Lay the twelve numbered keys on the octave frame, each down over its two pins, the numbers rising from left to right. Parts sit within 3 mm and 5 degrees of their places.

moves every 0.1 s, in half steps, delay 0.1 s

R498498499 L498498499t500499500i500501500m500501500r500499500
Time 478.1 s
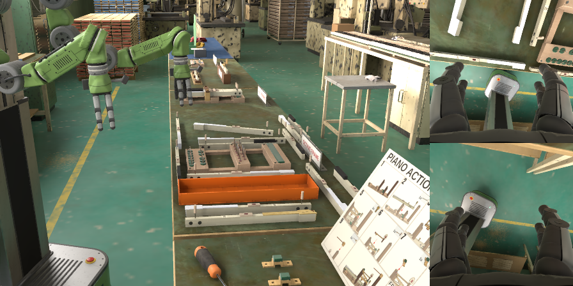C520 R413600584504600503528502404126t518426647i518574647m482574647r482426647e340568593 L468612696505600497522496403126t518574647i518426647m482426647r482574647e390568694

R503500499500490500500t500506500i500494500m500494500r500506500 L495488509496490498500t500494500i500506500m500506500r500494500
R508500497498472499500t500512500i500489500m500489500r500511500 L492470521494474495500t500488500i500512500m500512500r500488500
R515500496498456499500t500511500i500489500m500489500r500511500 L488452532488458492500t500489500i500512500m500512500r500488500
R520500497496446498500t500509499i500490499m500490499r500511499 L486440540485446490500t500491500i500511500m500511500r500489500
R522500496497440496500t500506500i500489500m500489500r500511500 L484436546482442491500t500494500i500511500m500511500r500489500
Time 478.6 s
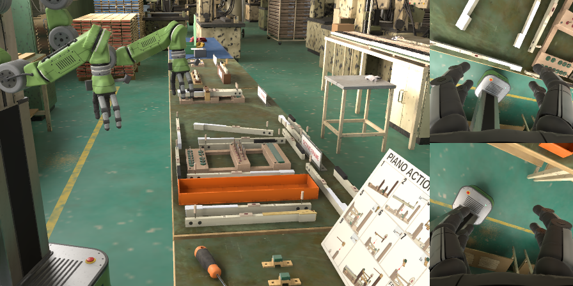C520 R416600583504600503549501413109t518438647i518562647m482562647r482438647e342567593 L467605701510599492543489410108t518562647i518439647m482439647r482561647e389568696

R523500494497438496500t500505500i500489500m500489500r500511500 L485436546481442493500t500495500i500511500m500511500r500489500
R523500494496438498500t500506500i500488500m500488500r500512500 L486438545478442495500t500495500i500511500m500511500r500489500
R523500494496440498500t500507500i500489500m500489500r500511500 L486436545478442495500t500493500i500511500m500511500r500489500
R525500495498440499500t500508500i500489500m500489500r500511500 L484436546477444497500t500492500i500511500m500511500r500489500
R523500494498440499500t500508500i500488500m500488500r500512500 L484436546474444498500t500491500i500512500m500512500r500488500
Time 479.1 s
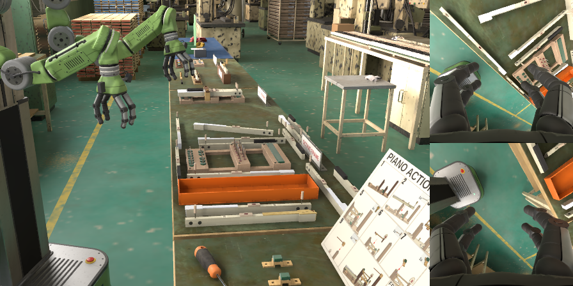C520 R422601582503600503588498453082t518448647i518546647m482546647r482455647e348565592 L464588713524596483581471449082t518552647i518455647m482455647r482545647e385566703

R522500496497438496500t500508500i500488500m500488500r500512500e519482498 L484438546471444499500t500491500i500512500m500512500r500488500
R522500500497438496500t500509500i500488500m500488500r500512500 L484436546471446499500t500491500i500512500m500512500r500488500
R523500503496438498500t500509500i500488500m500488500r500512500 L481436546470446501500t500492500i500512500m500512500r500488500
R523502503498440499500t500511500i500488500m500488500r500512500 L481438546470446503500t500490500i500513500m500513500r500487500
R525500504499440497500t500512500i500488500m500488500r500511500 L481436546467448503500t500488500i500511500m500511500r500489500
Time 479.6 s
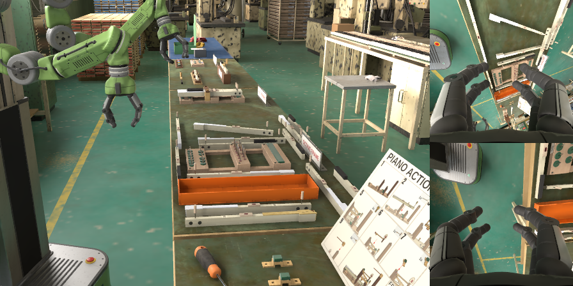C520 R429602582503600502600497509051t518461647i518528647m482528647r482472647e353560591 L460571725536589473593464504051t518539647i518472647m482472647r482528647e383561711

R525500504499440497500t500512500i500494500m500494500r500506500 L482436545466450505500t500488500i500506500m500506500r500494500
R526500506496438498500t500512500i500495500m500495500r500505500 L484444541469456504500t500487500i500504500m500504500r500496500
R525500508496438498500t500502499i500497499m500497499r500503499 L486454533474464503500t500496499i500506498m500506498r500494498
R524502510498440499500t500508497i500485495m500485495r500515495 L489470521483476503500t500488496i500520493m500520493r500480493
R524500510498440499500t500503500i500499500m500499500r500501500 L494484508t500496500i500500499m500500499r500500499
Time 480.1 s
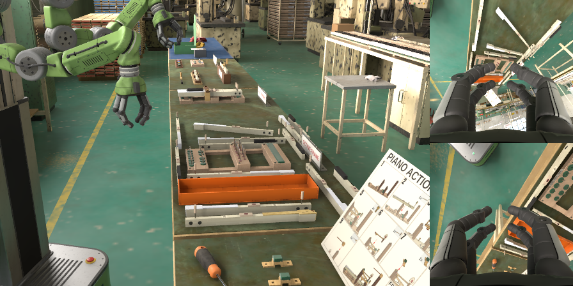C520 R437602584502600502576497565024t518476646i518516646m482516646r482484646e361556591 L457556736545582465583476550019t518522646i518486645m482486645r482514645e380551719

R522500509499438497500 Lt500491498i500508497m500508497r500492497
R521502508499438497500t500501501r500493502 Lt500501501i500490503m500490503r500510503
R514502512498440499500t500502501 Lt500502501
R506500514498440499500t500502500 Li500492503m500492503r500508503
R499498515498438499500i500501500m500501500
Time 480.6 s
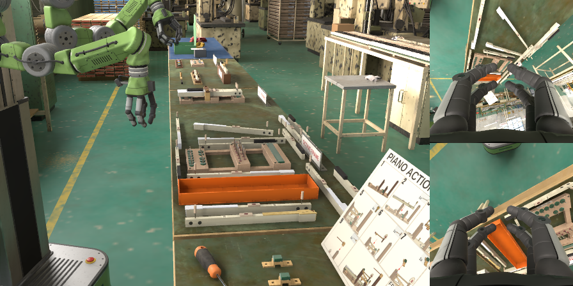C520 R442603587502600501534498594021t518481647i518518647m482518647r482482646e365554592 L457556736545582465583476551018t518518646i518484646m482484646r482516646e380550719

R496500516498438499500
R496500516499440497500
R496502516498440499500
R496502516498438499500
R499500515500438500500
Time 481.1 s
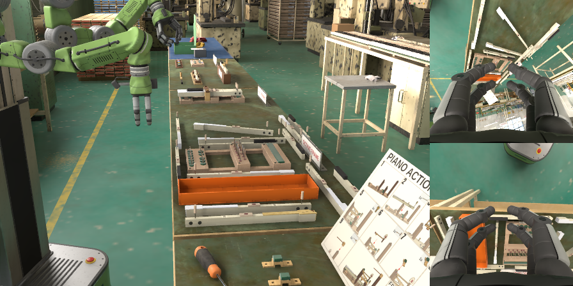C520 R442603592502600501478500598021t518482646i518518647m482518647r482481646e365552594 L457556736545582465583476551021t518519647i518482647m482482647r482518647e380550719

R496500516500438500500
R497500519498438499500
R495500518498440499500
R495500518500440500500
R495500518500438500500
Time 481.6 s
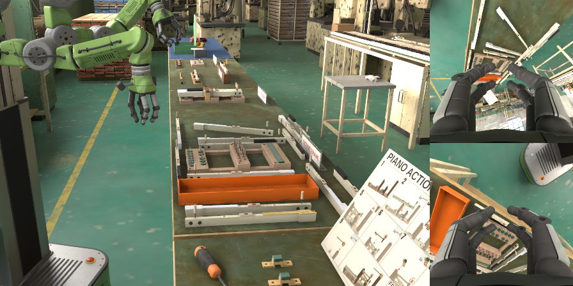C520 R442603597501600501429500570021t518482646i518518647m482518647r482481646e364550595 L457556736545582465583476551021t518519647i518482647m482482647r482518647e380550719

R495500518498438499500
R495502518498438499500e501504507
R495502520500440500500
R495500520500440500500
R495500518500438500500
